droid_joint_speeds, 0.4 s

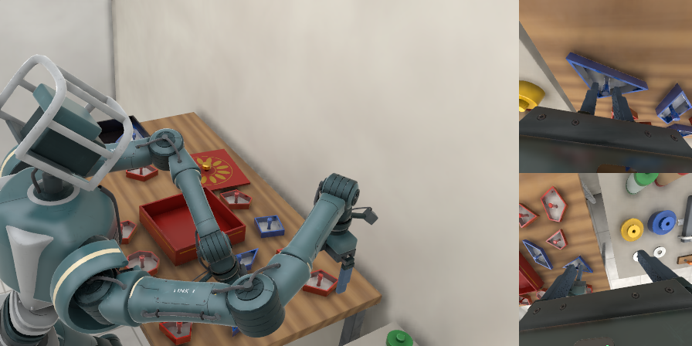R joints 119 51 -102 80 -74 103 -151, 499 -334 241, 0 1 -100, 0 -100 -1, 110. L joints 101 -16 -107 84 -99 70 -91, 397 -179 39, 34 -9 -94, 26 97 0, 26. Torso joints 301. Base. Camera -192 -1029 1103, 48 68 -55, 85 -53 9

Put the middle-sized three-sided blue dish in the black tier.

[0.00, 0.00, 0.00, 0.00, 0.00, 0.00, 0.00, 0.00, 0.00, 0.01, 0.00, 0.01, -0.01, -0.01, -0.02, 1.00, 0.000, 0.000, 0.000, 0.000]
